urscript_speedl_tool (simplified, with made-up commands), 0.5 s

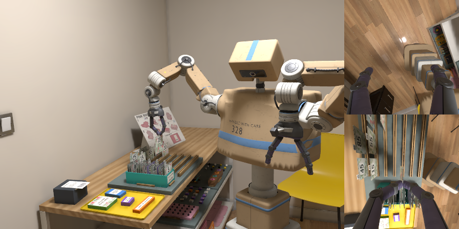R -91 409 1720, 10 99 7, 92 -7 -37, 0, tips 0 -4 145, 0 7 146. L 359 363 997, 0 100 0, -64 0 77, 126, tips 0 75 146, 0 -74 147. Base. Camera 659, -1 18 98, 100 5 0

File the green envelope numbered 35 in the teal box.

right: speedl(in_tool([-0.108, 0.064, -0.018, 0.01, -0.03, 0.00]), a=5)
right: rq_move(254)
right: set_thumb([0.000, 0.000, 0.000])
right: set_index([0.000, 0.000, 0.000])
left: speedl(in_tool([0.000, -0.001, 0.000, 0.00, 0.00, 0.00]), a=5)
left: rq_move(0)
left: set_thumb([0.000, 0.000, 0.000])
left: set_index([0.000, 0.000, 0.000])
set_base([0.000, 0.000, 0.000])
